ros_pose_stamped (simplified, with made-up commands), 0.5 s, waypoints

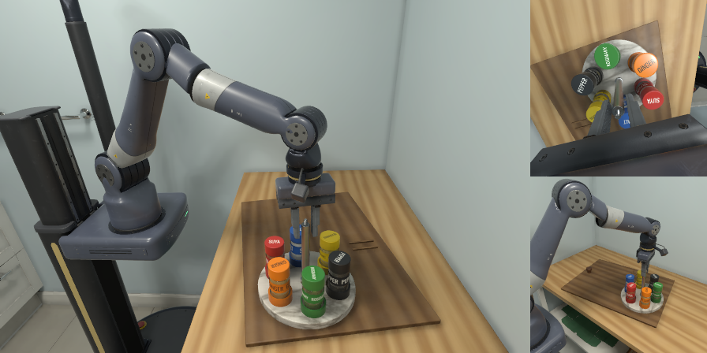R 562 -199 177, 1 -1 -100, -98 -17 -1, 27. Base. Camera 548 -725 556, -11 90 -43, 99 9 -6
pose: {position: {x: 0.5624, y: -0.1990, z: 0.1771}, orientation: {x: -0.766, y: 0.642, z: -0.005, w: 0.000}}
gripper: {position: 0.0270}
base: {forward: 0.0000, left: 0.0000, turn_left: 0.000}

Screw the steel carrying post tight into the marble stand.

pose: {position: {x: 0.5628, y: -0.1993, z: 0.1776}, orientation: {x: -0.442, y: 0.897, z: -0.005, w: 0.005}}
gripper: {position: 0.0100}
